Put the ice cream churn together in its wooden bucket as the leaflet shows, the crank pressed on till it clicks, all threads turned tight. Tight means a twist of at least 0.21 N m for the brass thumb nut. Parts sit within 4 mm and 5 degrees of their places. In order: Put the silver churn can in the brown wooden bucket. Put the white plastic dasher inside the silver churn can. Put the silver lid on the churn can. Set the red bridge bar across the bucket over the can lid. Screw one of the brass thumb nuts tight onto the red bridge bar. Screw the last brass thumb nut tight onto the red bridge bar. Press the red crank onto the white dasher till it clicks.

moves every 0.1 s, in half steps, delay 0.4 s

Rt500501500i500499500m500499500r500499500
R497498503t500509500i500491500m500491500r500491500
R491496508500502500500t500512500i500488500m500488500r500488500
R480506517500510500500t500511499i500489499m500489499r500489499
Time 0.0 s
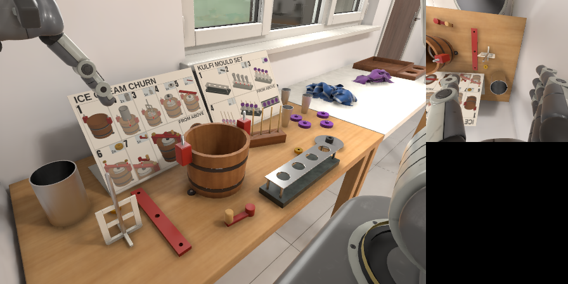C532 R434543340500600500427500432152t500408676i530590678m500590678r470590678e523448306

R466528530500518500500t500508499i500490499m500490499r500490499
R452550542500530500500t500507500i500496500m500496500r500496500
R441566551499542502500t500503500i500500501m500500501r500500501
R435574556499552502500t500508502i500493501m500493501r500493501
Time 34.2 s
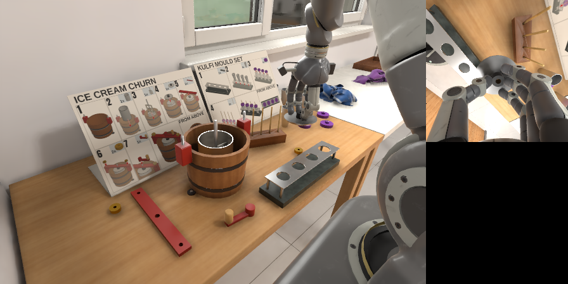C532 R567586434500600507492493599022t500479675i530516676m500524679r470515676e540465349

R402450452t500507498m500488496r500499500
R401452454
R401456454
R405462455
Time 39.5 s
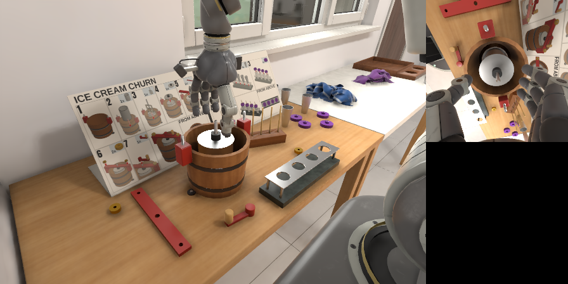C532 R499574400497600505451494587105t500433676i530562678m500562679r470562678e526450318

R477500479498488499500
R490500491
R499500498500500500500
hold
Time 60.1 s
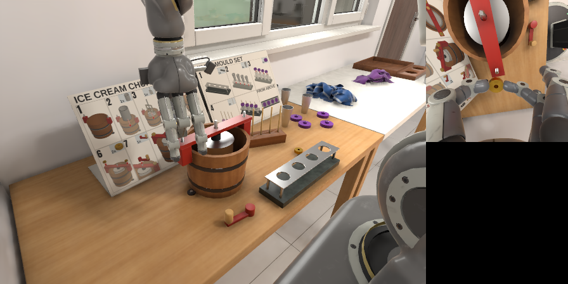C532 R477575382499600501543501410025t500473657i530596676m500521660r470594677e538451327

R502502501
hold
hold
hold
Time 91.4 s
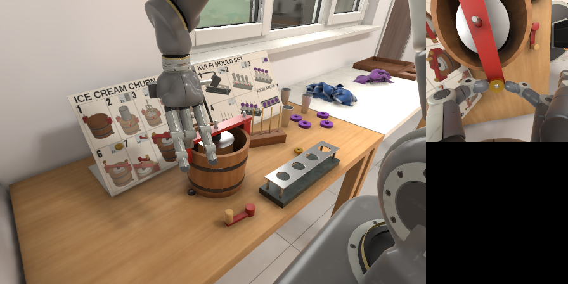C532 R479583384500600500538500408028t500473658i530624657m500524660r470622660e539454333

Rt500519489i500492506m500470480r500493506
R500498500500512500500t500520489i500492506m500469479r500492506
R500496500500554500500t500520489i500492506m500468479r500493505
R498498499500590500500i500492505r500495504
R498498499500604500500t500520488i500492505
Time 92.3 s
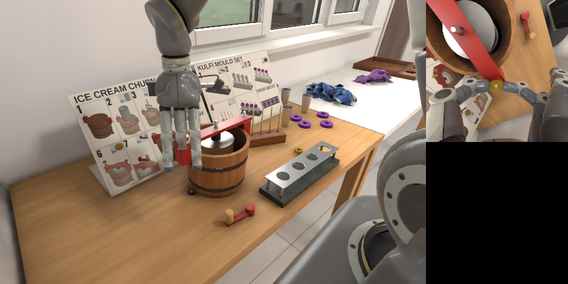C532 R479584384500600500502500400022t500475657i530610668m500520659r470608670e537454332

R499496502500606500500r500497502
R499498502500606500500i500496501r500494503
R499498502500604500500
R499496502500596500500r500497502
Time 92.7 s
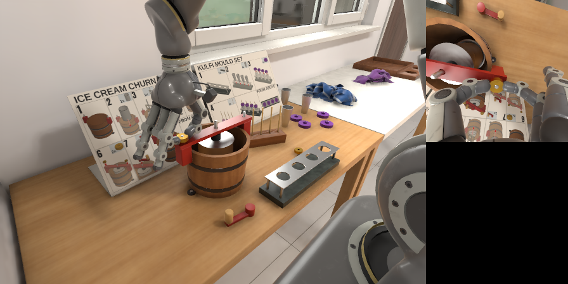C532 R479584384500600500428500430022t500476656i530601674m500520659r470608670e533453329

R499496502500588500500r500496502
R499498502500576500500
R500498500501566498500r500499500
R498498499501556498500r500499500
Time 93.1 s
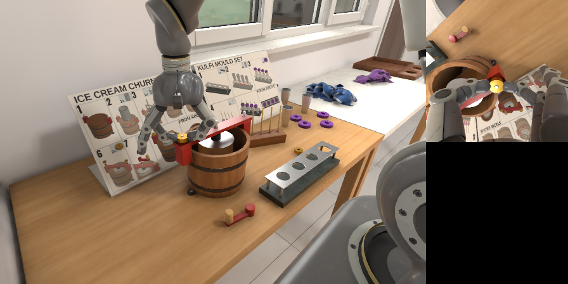C532 R479584384500600500400500503022t500475657i530595676m500520659r470602673e529452326

R498498499500546500500r500498501
R499498502500530500500
R499498502500518500500r500497501
R499498502500514500500
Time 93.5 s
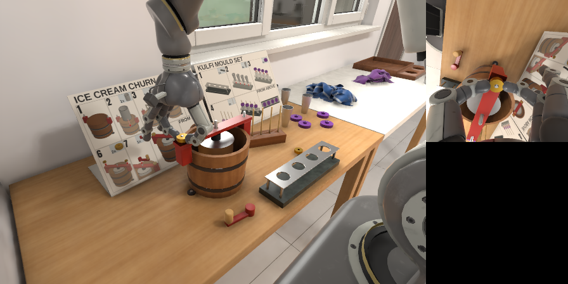C532 R479584384500600500418500558022t500475657i530594676m500521659r470599675e526452324

R499498502500512500500
R499498502500512500500
R499498502500512500500
R499498502500516500500
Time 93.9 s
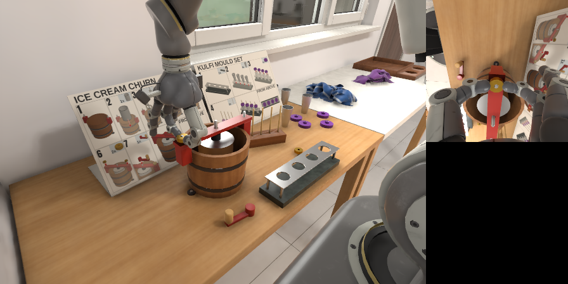C532 R479584384500600500434500575022t500475657i530594676m500520659r470597676e525452323

R499498502501520498500
R499498502499518498500
R499498502498516499500
hold
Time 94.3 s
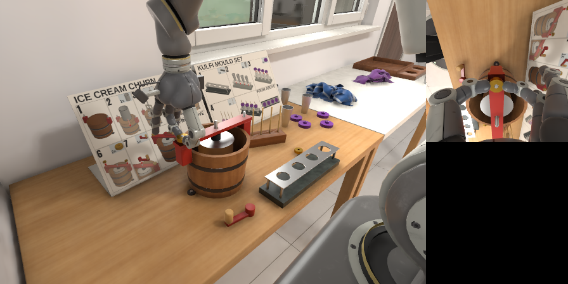C532 R479584384499600500441499581022t500475657i530594676m500520659r470595676e525452323

hold
R499496502t500519490m500471482r500499500
Rt500509495m500485493
R499494502t500499500m500499500r500501500
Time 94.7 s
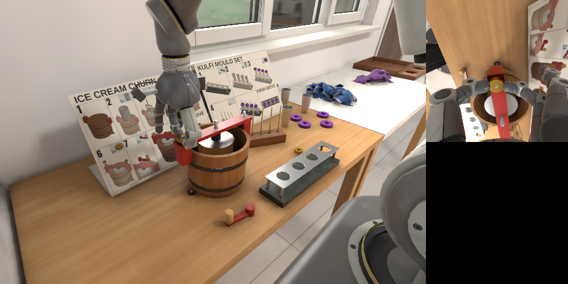C532 R479584384500600500452500588022t500475657i530594676m500520658r470595676e524452322

Rt500498500m500501500r500501500
R500496500t500498499m500502499
R500492500t500501499m500499499
R508478502t500499499i500504498m500503499r500503498
R520466510t500492501i500516492m500509500r500515492
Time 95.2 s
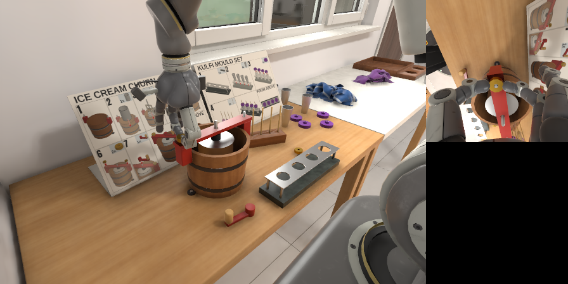C532 R479583384500600500453500588024t500474657i530594676m500521659r470595676e524452322

R545468524t500494501i500520489m500509501r500517491
R572476538i500516490r500516490
R591486550i500515489m500503501r500514489
R602494557r500512491
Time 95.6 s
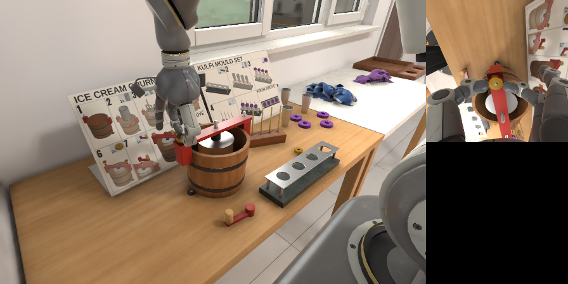C532 R479581385500600500453500588027t500472657i530595676m500522659r470596676e525451321

R605500561r500509493
R608502559i500505497r500505496
R608500559
R608500559501498498500
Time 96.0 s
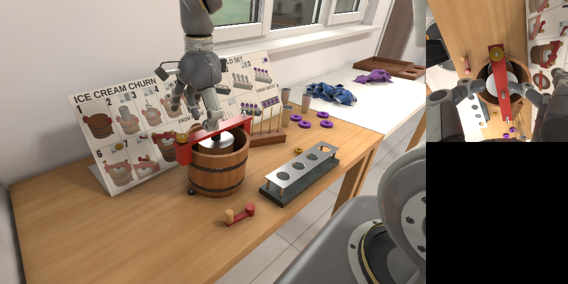C532 R493575393500600500453500588041t500466658i530615664m500531660r470615665e531450321

R606504559502482499500
R606508559502462501500
R605512561500442500500
R602520557501430498500
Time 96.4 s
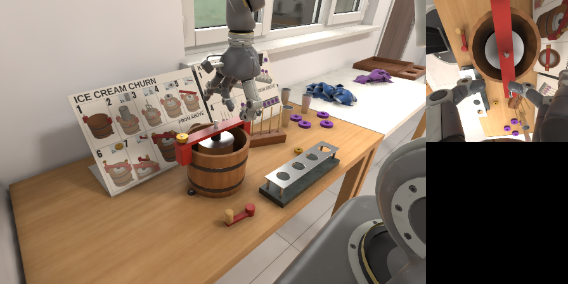C532 R517575406500600500453500588042t500466658i530624657m500531660r470624657e537451326

R595530553501424498500
R586536547502424501500
R577546544502428501500
R570554540502430499500
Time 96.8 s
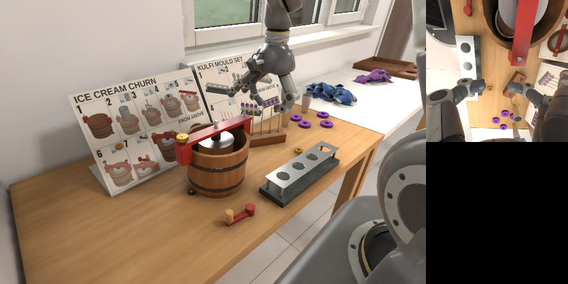C532 R540576419499600500431500572042t500466658i530624657m500531660r470624657e545455336

R557562532502434499500
R548570527502438499500
R539582522502442501500
R530590517500448500500
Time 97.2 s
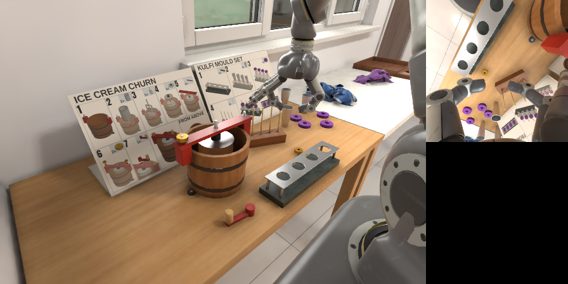C532 R560585430499600499403499524042t500466658i530624657m500531660r470624657e555462347

R522590511501462498500
R511582505502478499500
R504564501502490501500
R500544500
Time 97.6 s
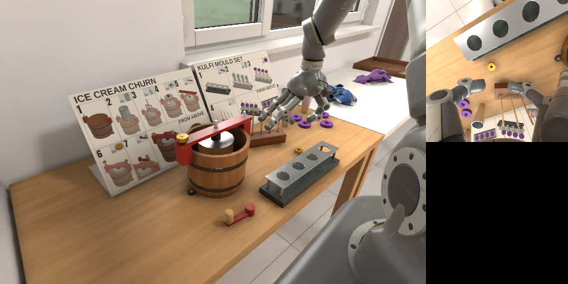C532 R571600437499600500403499475042t500466658i530624657m500531660r470624657e565473357

R500524500
R500508500
R500502500
hold
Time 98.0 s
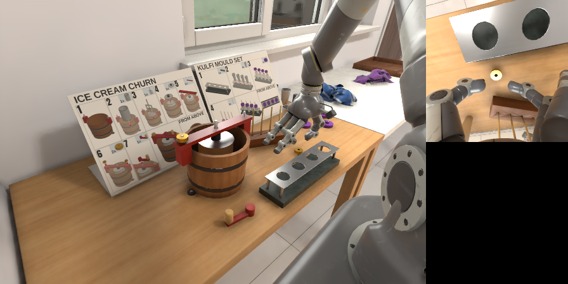C532 R574618438500600499410499456042t500466658i530624657m500531660r470624657e570484365

hold
hold
R498516499
R499532498
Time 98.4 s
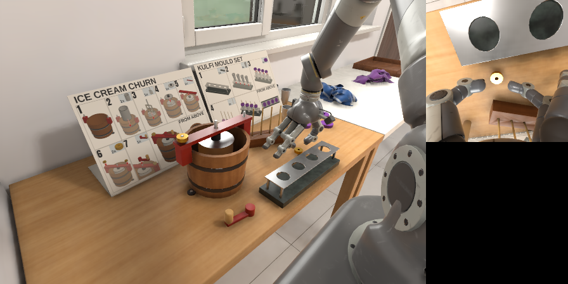C532 R574622438500600500410500456042t500466658i530624657m500531660r470624657e570485366

R501536498
R500526500
R498514499
hold
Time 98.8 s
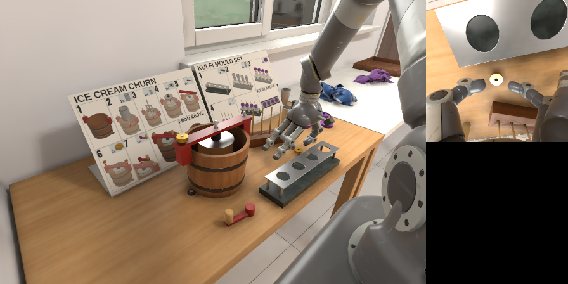C532 R574624438500600500410500456042t500466658i530624657m500531660r470624657e570486366

R500500500
Rt500505500m500496500
Rt500506500m500490500
Rm500494500
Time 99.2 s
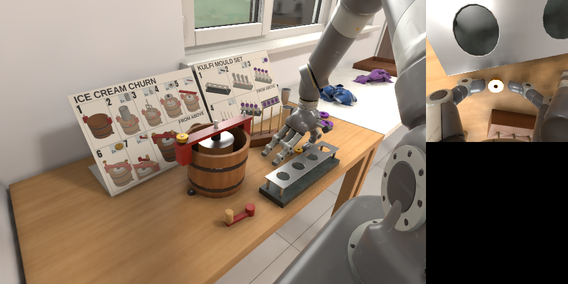C532 R574629438500600500410500456042t500466658i530624657m500531660r470624657e570490369

Rt500504500m500495500
Rt500503500m500497500
Rt500503500m500497500
Rt500503500
Rt500500499m500498499
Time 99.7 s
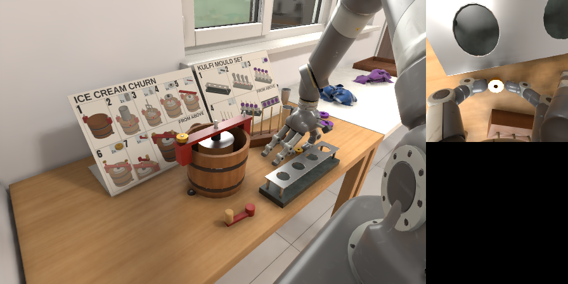C532 R574629438500600500410500456031t500471658i530624657m500524660r470624657e570490369

Rt500501499i500496503m500495498r500496504
Rt500503498i500493506m500492497r500493506
Ri500492506m500493497r500493506
Rt500505498i500492506m500492497r500492506
Ri500492506r500492506
Rt500505498i500492505r500492506
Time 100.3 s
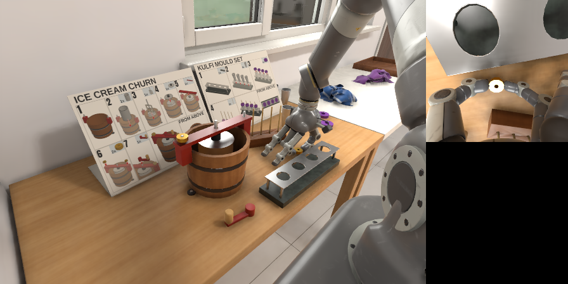C532 R574629438500600500410500456026t500473658i530623658m500522660r470624658e570490369

Ri500492505r500492506
R502498501i500492505r500492505
R502482499i500492505r500492505
R502462499501502496500i500492505r500492505
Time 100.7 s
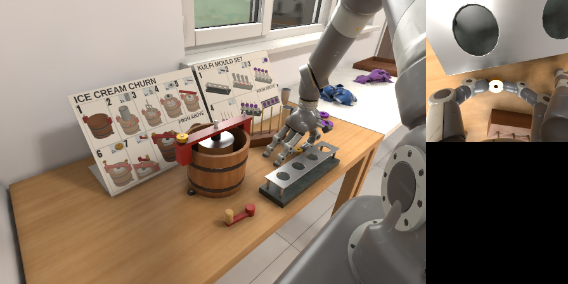C532 R574629438499600500410499456024t500473658i530616664m500521660r470616664e571490369

R500438500501506498500i500492505r500492505
R500420500501508498500i500492504r500493504
R500404500500510500500i500492504
R498394499500512500500i500493503r500497501
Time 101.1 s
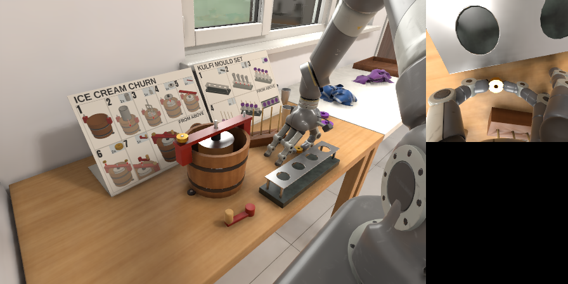C532 R574627438499600499410499456024t500473657i530608669m500521660r470609669e571489368

R500392500500514500500r500497501
R498398499498516499500
R487412496498516499500r500496502
R472428490498514499500
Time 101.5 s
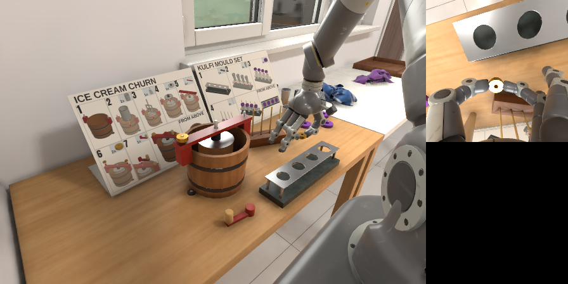C532 R574610438500600500408500461024t500473657i530599674m500521660r470601674e569479361

R451446483498512499500
R430456477500514500500
R413460470500516500500
R402460465498518501500
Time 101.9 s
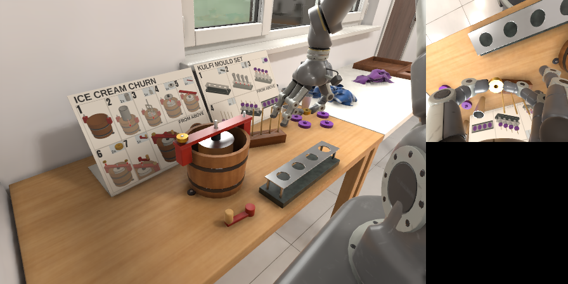C532 R573588438500600501404500472024t500473657i530595676m500521660r470597675e566468353

R400462466498518501500
R401464468500516500500
R405468468500514500500
R415474469498510501500
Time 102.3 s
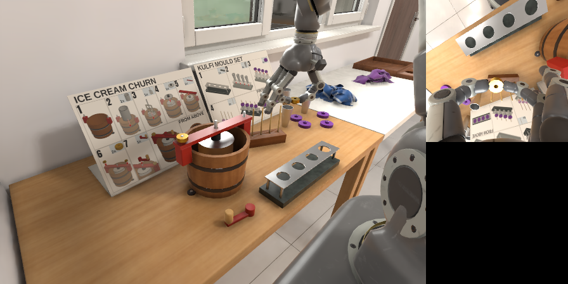C532 R558578433500600501401501483024t500473657i530595676m500521660r470595676e558461345

R428486474499508502500
R439502480500506500500
R453520484500504500500
R467534490
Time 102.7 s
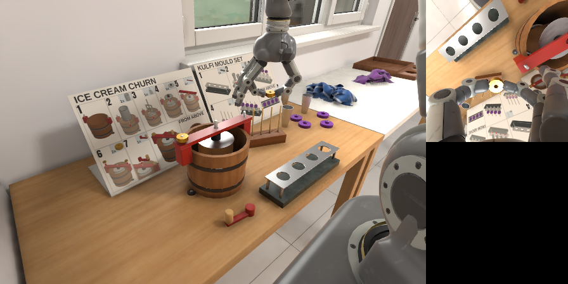C532 R537570425500600501400500496024t500473657i530595676m500521660r470595677e549456337

R485538495498502501500
R496532499
R500520500
R500508500
